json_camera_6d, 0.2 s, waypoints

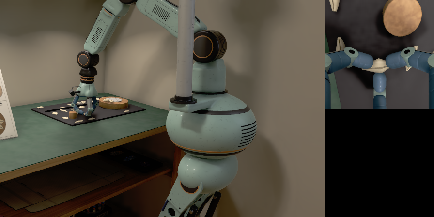R -342 30 1759, -9 96 25, -44 -27 86, 20, tips 0 -18 132, 15 8 132, -16 9 132. Base. Camera 518, 9 -96 -25
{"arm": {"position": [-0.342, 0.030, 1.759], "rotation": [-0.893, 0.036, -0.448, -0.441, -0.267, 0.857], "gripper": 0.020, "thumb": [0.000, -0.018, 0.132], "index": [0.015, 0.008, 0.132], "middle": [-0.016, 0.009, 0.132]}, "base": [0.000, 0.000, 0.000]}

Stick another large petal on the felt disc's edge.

{"arm": {"position": [-0.338, 0.013, 1.765], "rotation": [-0.885, 0.040, -0.463, -0.456, -0.267, 0.849], "gripper": 0.005, "thumb": [0.000, -0.017, 0.131], "index": [0.014, 0.008, 0.131], "middle": [-0.012, 0.007, 0.130]}, "base": [0.000, 0.000, 0.000]}
